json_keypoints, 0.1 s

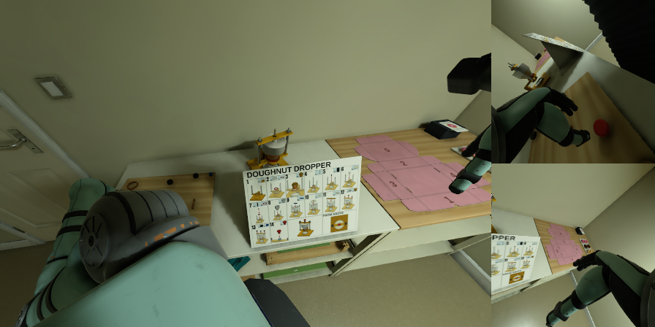R 404 10 482, 0 0 -100, 100 0 0, 81, tips 13 -10 103, 18 89 104, 3 90 105. L -44 551 98, 0 0 -100, -91 41 0, 39, tips 13 -14 104, 18 -65 105, 3 -65 105. Base. Head 52 41. Camera 69 68 655, 42 59 -69, 79 -61 -4
{"right": {"points": [403.9, 10.0, 602.2, 354.0, 10.1, 482.0, 454.6, 9.9, 482.4], "thumb": [12.6, -10.3, 103.3], "index": [17.8, 89.0, 104.3], "middle": [3.4, 89.6, 105.3]}, "left": {"points": [-43.8, 550.8, 217.6, -70.8, 563.0, 97.6, -17.1, 538.8, 97.6], "thumb": [12.7, -13.8, 104.5], "index": [17.5, -65.3, 105.2], "middle": [3.5, -65.3, 105.0]}, "base": [0.0, 0.0, 0.000], "head": [0.910, 0.723]}

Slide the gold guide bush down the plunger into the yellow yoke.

{"right": {"points": [403.9, 10.2, 602.4, 354.0, 10.3, 482.3, 454.6, 10.1, 482.6]}, "left": {"points": [-91.4, 555.9, 197.1, -117.5, 569.8, 77.1, -65.5, 541.9, 77.0], "thumb": [12.9, -13.7, 104.5], "index": [17.5, -65.6, 105.2], "middle": [3.4, -65.6, 105.2]}, "base": [0.2, -0.2, 0.000]}
